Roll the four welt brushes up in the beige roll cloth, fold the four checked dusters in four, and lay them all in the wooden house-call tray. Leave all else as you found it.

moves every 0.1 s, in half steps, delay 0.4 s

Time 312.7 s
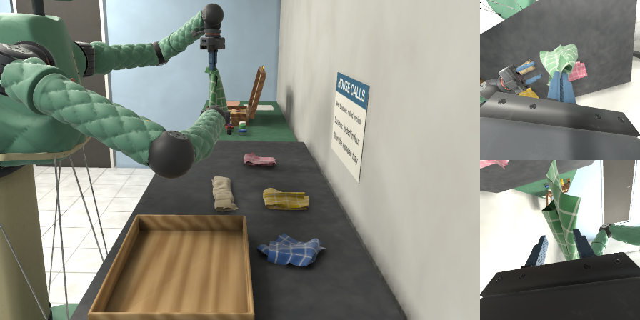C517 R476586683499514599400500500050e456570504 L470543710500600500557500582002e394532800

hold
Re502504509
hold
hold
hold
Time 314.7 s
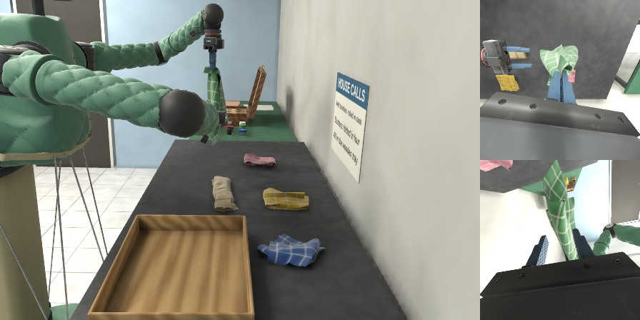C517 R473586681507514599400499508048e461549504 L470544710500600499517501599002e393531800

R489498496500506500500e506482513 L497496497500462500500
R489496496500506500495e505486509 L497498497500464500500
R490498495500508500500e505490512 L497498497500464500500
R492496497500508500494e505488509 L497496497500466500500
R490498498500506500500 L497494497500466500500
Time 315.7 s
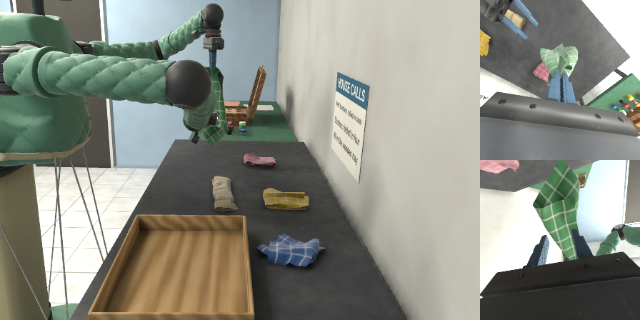C517 R469587680520514597402499520045e465532510 L470544709500600500454500589002e393530800

R490496504500508500500 L497496497500462500500
R491498505499508498500 L496496498502460499500
R491500505500508500496 L496498498502460499500
R492498507500508500495 L497496497500462500500
R490500506500508500500 L497496497500462500500
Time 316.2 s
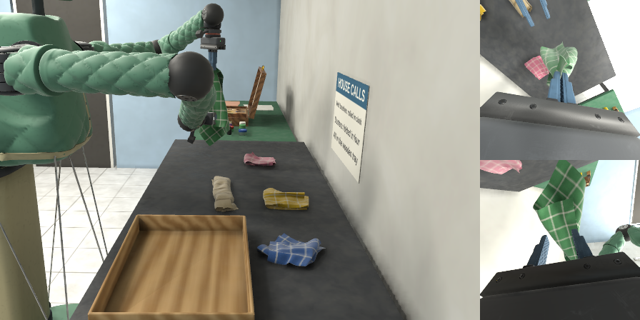C517 R468587681526514596403499526048e466527514 L470543709500600499428500570002e393530800

R491498508500508500500 L497496497500462500500
R491498508500508500500 L497498497500464500500
R491498508500508500500 L497496497500464500500
R491498508500508500500 L497496497500466500500
R492498507500506500503 L497496497500468500500
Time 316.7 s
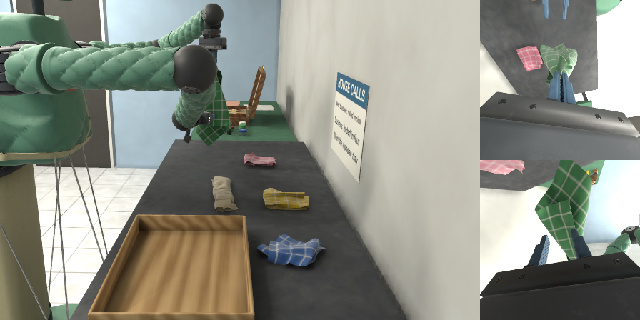C517 R466588683532514594406499533043e468524520 L470544709500600500409500541002e393530800

R494498505500506500500 L497496497500470500500
R494498505500506500500 L497496497500474500500
R494498505502506499494 L497496497500478500500
R493498504 L497496497500480500500e503492497
R494498502500502500500 L497496497502484499500
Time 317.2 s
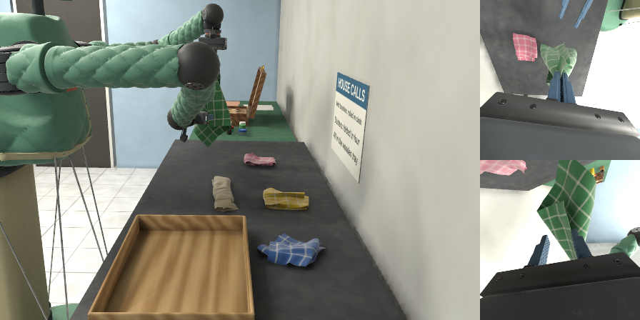C517 R465588686538514591408499539046e469523526 L470544709500600500401500511002e393529800

R496496501500502500500 L497494497502490499500
L497496497500494500500
hold
hold
hold
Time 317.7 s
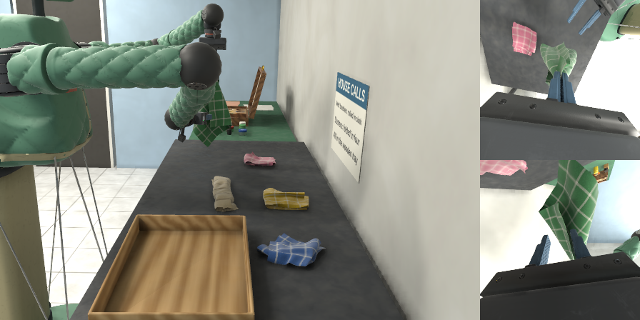C517 R464588687541514590409499542040e469523529 L470543709500600500400500496002e393528800

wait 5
R500500516500500500503
R503506534500500500496
R505508546
R509508547
R511506543
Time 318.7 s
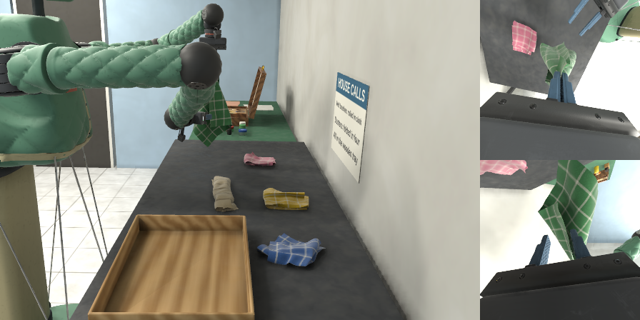C517 R464588687541514590409499542040e470523530 L470544710500600500400500495002e392528800

R513504536
R515504529
R514502525
R514502525
R516502521
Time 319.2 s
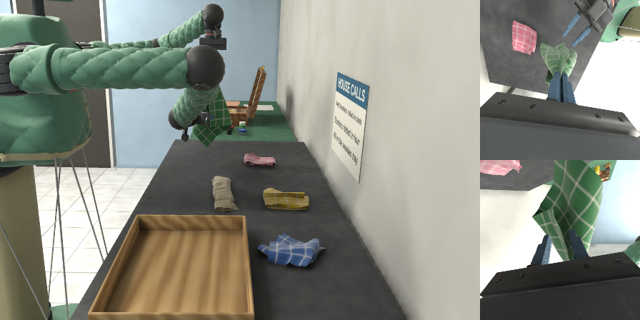C517 R467591700541514590409499542036e472526542 L470544710500600500400500495002e393528800

R516502518
R513500515
R510498512
R507498508
hold
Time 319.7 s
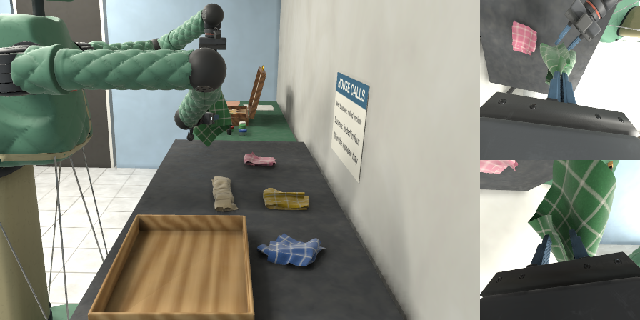C517 R471592706541514590409499542036e472528547 L470544710500600500400500495002e393528800

hold
hold
hold
hold
hold
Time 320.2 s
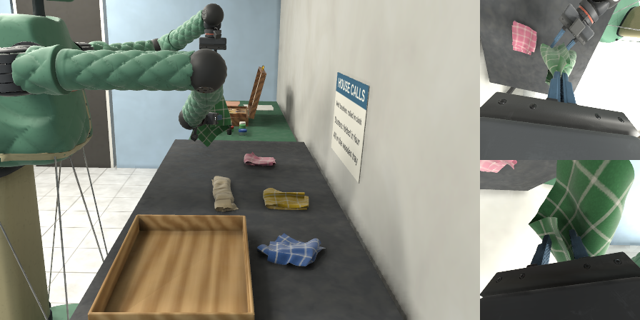C517 R474593709541514590409499542036e472528549 L470544710500600500400500495002e393528800

hold
R499496498500500500464
hold
hold
hold
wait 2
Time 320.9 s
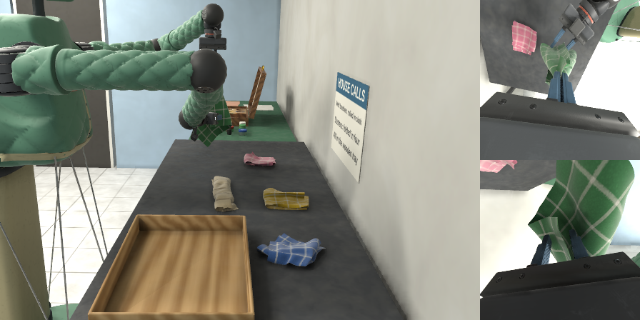C517 R474593709541514590409499542036e472528549 L470544710500600500400500495002e393528800

hold
hold
hold
hold
hold
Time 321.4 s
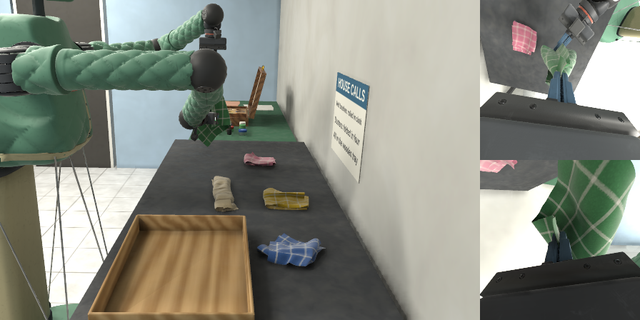C517 R474593709541514590409499542002e472528549 L470544710500600500400500495002e393528800

hold
hold
hold
hold
hold
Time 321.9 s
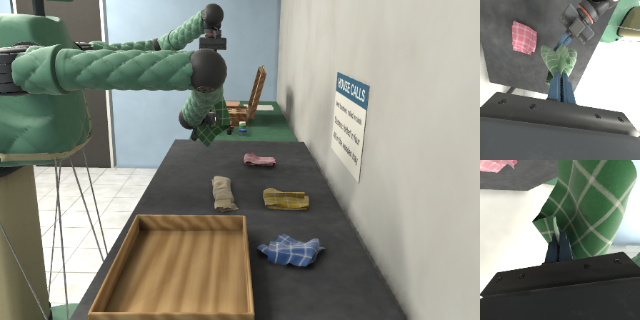C517 R474593709541514590409499542002e472528549 L470544710500600500400500495002e393528800

hold
hold
hold
hold
R499498490496494498500 L497498497
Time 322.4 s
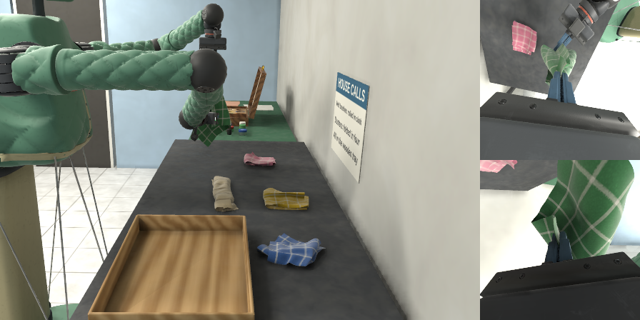C517 R474593709541514590409499542002e472528549 L470544710500600500400500495002e393528800

R501498483492486499500 L499500496
R503498476487478501500 L500504494500498500500
R502500475484476500500 L502506493
R502500472482474500500 L503508495
R501500467480472501500e493454477 L505508496500498500500
R501500465479472503500e493452482 L505510496
R501500462477474501500e493462480 L503512495502496499500
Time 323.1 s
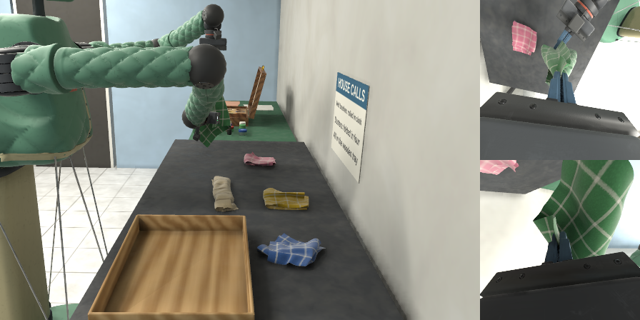C517 R475593706532520593405502532002e471522543 L470545709500600500400500494002e393528800

R503500458476474503500e493476477 L503514495
R502500456476476503500e493488474 L505514493500498500500
R502500456476480503500 L506512492500498500500
R500500457476482503500 L506512492
R498498462477488504500 L506512492500496500500
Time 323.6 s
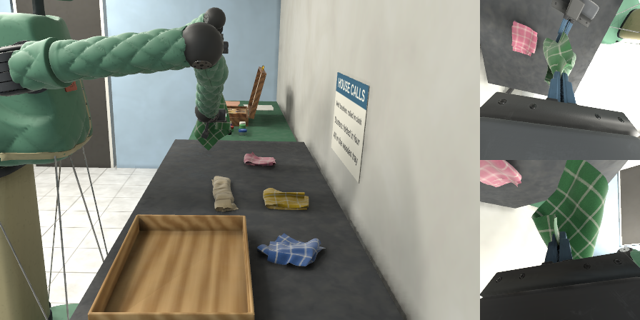C517 R476594697509538592400504508002e469508537 L472548709500600500400500492002e394529800

R497498463477492504500 L506514492
R495496464479498503500 L506514492
R493494461476504503500e486438523 L508514493499498498500
R491492460474510501500e477414541 L509514492499496498500
R489490457472514501500 L509516489500496500500
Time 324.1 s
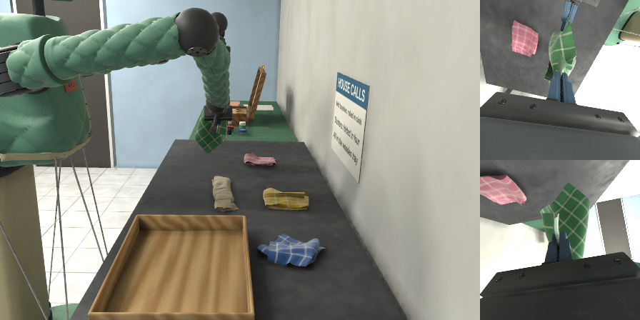C517 R476595687494556582400501493002e466499532 L474553707499600500401499490002e395531799

R485486455472516501500 L511518488502496499500
R483484456473520500500 L511518488502496499500
R483484456473522500500e439392588 L511518488500496500500
R482484458473524500500e436406588 L511518488500496500500
R480482462474526501500e434416589 L512518487
